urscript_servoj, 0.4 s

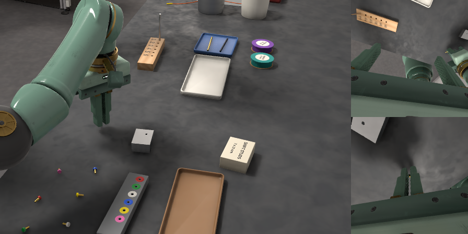R joints 77 5 -68 92 116 -138 -5, 475 25 27, -2 1 -100, -70 -71 1, 6. L joints 126 45 -91 95 153 -129 98, 526 242 242, 0 0 -100, 0 -100 0, 110. Torso joints 212. Camera 679 -782 563, -6 84 -54, 100 9 3
servoj([1.3485, 0.0857, -1.1848, 1.6028, 2.0325, -2.4163, -0.0865]) # right
rq_move(241) # right
servoj([2.1979, 0.7886, -1.5889, 1.6578, 2.6773, -2.2552, 1.7122]) # left
rq_move(0) # left
set_torso([0.212])

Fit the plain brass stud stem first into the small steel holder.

servoj([1.4021, 0.0919, -1.1970, 1.6120, 2.0940, -2.4178, -0.0592]) # right
rq_move(248) # right
